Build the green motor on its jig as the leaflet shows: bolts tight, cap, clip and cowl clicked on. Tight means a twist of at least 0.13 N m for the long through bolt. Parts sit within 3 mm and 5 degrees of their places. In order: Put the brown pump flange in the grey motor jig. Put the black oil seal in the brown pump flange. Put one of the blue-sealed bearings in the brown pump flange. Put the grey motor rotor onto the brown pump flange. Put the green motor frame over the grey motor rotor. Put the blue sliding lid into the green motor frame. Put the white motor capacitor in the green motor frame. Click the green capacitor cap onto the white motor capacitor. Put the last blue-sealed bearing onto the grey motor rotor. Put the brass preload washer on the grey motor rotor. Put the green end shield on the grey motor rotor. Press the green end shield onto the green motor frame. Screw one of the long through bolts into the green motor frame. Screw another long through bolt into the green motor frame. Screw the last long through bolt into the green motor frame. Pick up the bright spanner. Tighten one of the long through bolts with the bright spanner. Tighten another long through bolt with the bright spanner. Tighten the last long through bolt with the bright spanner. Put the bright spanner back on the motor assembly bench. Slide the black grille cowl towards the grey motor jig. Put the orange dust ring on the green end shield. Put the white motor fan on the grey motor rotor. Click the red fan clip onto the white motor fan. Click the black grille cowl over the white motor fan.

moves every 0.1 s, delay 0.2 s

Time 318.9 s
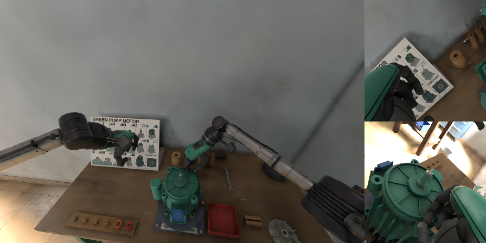C534 R510619335499599487403496476001t518534606i519556607m507544567r490542559l479540554e579573282 L451592331500600500475500403021t517478606i517428607m507457574r490460566l479461560e376554257

Rt500498500i500502500
Rt500497500i499503500
Rt500495501i499505500
Rt500496500i499509500m500499503r500499503l500500502
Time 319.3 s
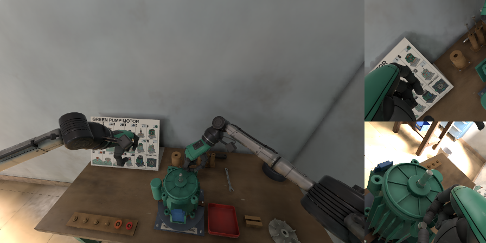C534 R510619335499599487403496476003t518533606i519557607m507545567r490542559l478540553e579573282 L451592331500600500475500403021t517478606i517428607m507457574r490460566l479461560e376554257

Rt500499500i499510501m500498504r500499505
R500500499i499509502m500500505l501498503
Rm500500504r500499503l501498503
Rr500500502l501499503
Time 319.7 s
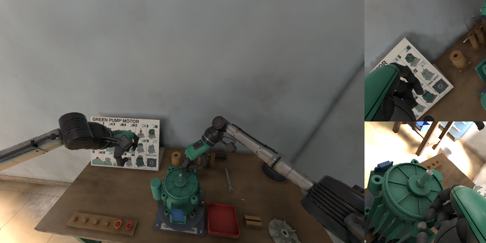C534 R510619335499599487403496476011t518529607i518565607m507543570r490541563l478540555e579573282 L451592331500600500475500403021t517478606i517428607m507457574r490460566l479461560e376554257

Ri499501501r500500502
Rm500500501
Rt499500500l500500501
Ri499500502l500500501
Ri500499502
R500500500500505499500
R501500500501510499500i499499501
